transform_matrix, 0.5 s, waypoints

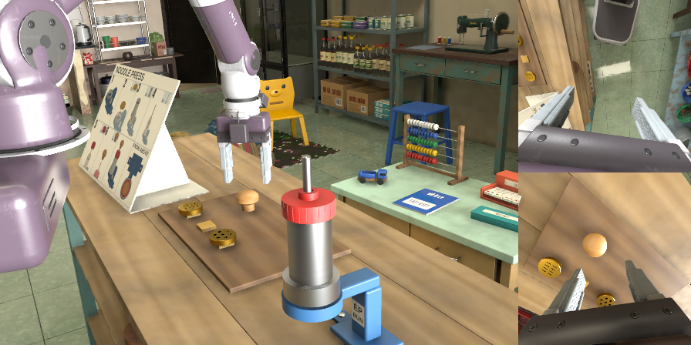R 419 -495 935, -1 1 -100, -43 -90 0, 66. L 349 -40 1193, 0 0 -100, 0 100 0, 94. Base. Camera -552 -321 1287, 92 -19 -33, -22 -97 -6
right matrix: 0.903 -0.430 -0.013 0.419 -0.430 -0.903 0.006 -0.495 -0.014 0.000 -1.000 0.935; gripper: 0.066
left matrix: -1.000 0.000 0.000 0.349 0.000 1.000 0.001 -0.040 0.000 0.001 -1.000 1.193; gripper: 0.094
base: 0.000 0.000 0.000

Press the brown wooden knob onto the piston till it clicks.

right matrix: 0.928 -0.373 -0.004 0.454 -0.373 -0.928 0.007 -0.495 -0.006 -0.005 -1.000 0.915
left matrix: -1.000 0.000 0.000 0.349 0.000 1.000 0.000 -0.039 0.000 0.000 -1.000 1.193
